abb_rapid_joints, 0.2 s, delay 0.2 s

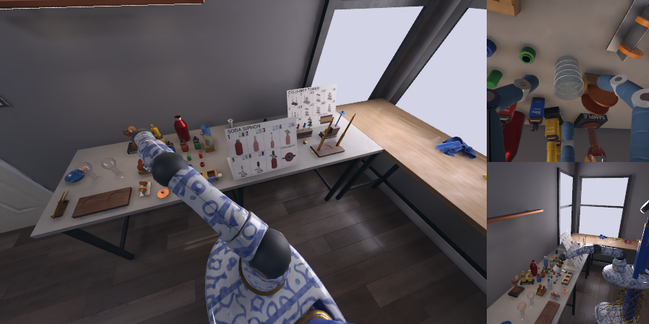R joints -26 65 -24 49 22 49 -51, 753 193 127, 36 4 -93, 48 85 22, 81, tips 0 -49 146, 42 25 147, -42 24 146. Torso joints 586. Base. Camera 7 110 789, 56 -35 -75, -53 -85 0
MoveAbsJ [-26.3,64.7,-23.9,49.0,22.4,48.9,-50.7], vmax, fine, tool0;
g_MoveTo 81.3;
Set_thumb [0.0,-48.7,146.4];
Set_index [42.1,24.5,146.8];
Set_middle [-42.1,24.3,146.3];
Set_torso [586.5];
Set_base [0.0,0.0,0.0];

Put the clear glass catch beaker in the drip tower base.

MoveAbsJ [-25.9,70.1,-26.4,43.3,26.2,45.8,-33.2], vmax, fine, tool0;
g_MoveTo 81.6;
Set_thumb [0.0,-48.8,146.4];
Set_index [42.2,24.4,146.1];
Set_middle [-42.4,24.4,146.3];
